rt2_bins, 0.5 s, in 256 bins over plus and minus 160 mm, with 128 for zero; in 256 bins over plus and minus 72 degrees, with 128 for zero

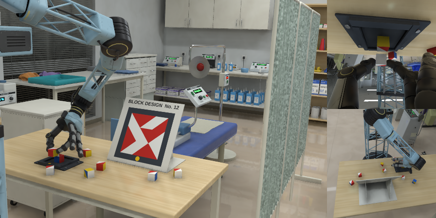R 525 19 73, -74 13 -66, -19 -98 3, 26, tips 0 -27 176, 30 114 166, 0 22 178, -30 106 171. Camera -815 -767 559, 95 23 -20, 24 -97 3

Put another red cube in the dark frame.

0 126 127 126 128 127 128 235 128 128 128 128 128 128 128 128 128 128 128 128
